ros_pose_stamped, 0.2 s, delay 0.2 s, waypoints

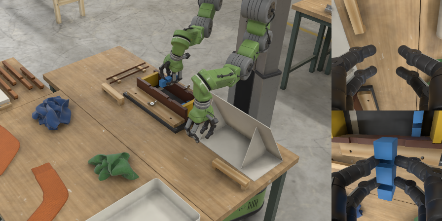R 374 -16 217, 9 -30 -95, -25 91 -32, 20, tips 19 -17 145, 18 18 146, -18 18 146, -18 -17 146. L 444 407 219, 0 -1 -100, 99 11 0, 30, tips 19 23 146, 18 -23 146, -18 -23 147, -18 23 146. Base. Camera 1109 1468 1273, -35 -72 -60, -90 43 1
right_pose: {position: {x: 0.3740, y: -0.0158, z: 0.2170}, orientation: {x: -0.133, y: 0.978, z: -0.158, w: 0.022}}
right_gripper: {position: 0.0196}
right_thumb: {thumb_x: 0.0187, thumb_y: -0.0175, thumb_z: 0.1454}
right_index: {index_x: 0.0184, index_y: 0.0181, index_z: 0.1459}
right_middle: {middle_x: -0.0184, middle_y: 0.0176, middle_z: 0.1460}
right_ring: {ring_x: -0.0184, ring_y: -0.0172, ring_z: 0.1456}
left_pose: {position: {x: 0.4437, y: 0.4072, z: 0.2191}, orientation: {x: 0.668, y: 0.744, z: -0.003, w: 0.002}}
left_gripper: {position: 0.0304}
left_thumb: {thumb_x: 0.0188, thumb_y: 0.0234, thumb_z: 0.1463}
left_index: {index_x: 0.0184, index_y: -0.0230, index_z: 0.1461}
left_middle: {middle_x: -0.0184, middle_y: -0.0231, middle_z: 0.1468}
left_ring: {ring_x: -0.0184, ring_y: 0.0232, ring_z: 0.1463}
base: {forward: 0.0000, left: 0.0000, turn_left: 0.000}

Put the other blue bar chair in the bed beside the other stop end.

right_pose: {position: {x: 0.3730, y: -0.0170, z: 0.2172}, orientation: {x: -0.133, y: 0.978, z: -0.157, w: 0.023}}
right_gripper: {position: 0.0046}
right_thumb: {thumb_x: 0.0179, thumb_y: -0.0109, thumb_z: 0.1438}
right_index: {index_x: 0.0184, index_y: 0.0055, index_z: 0.1411}
right_middle: {middle_x: -0.0184, middle_y: 0.0047, middle_z: 0.1411}
right_ring: {ring_x: -0.0184, ring_y: -0.0056, ring_z: 0.1418}
left_pose: {position: {x: 0.4428, y: 0.4054, z: 0.2211}, orientation: {x: 0.669, y: 0.743, z: -0.001, w: 0.001}}
left_gripper: {position: 0.0295}
left_thumb: {thumb_x: 0.0188, thumb_y: 0.0230, thumb_z: 0.1462}
left_index: {index_x: 0.0184, index_y: -0.0222, index_z: 0.1460}
left_middle: {middle_x: -0.0184, middle_y: -0.0230, middle_z: 0.1469}
left_ring: {ring_x: -0.0184, ring_y: 0.0228, ring_z: 0.1462}
base: {forward: -0.0121, left: -0.1072, turn_left: -0.001}
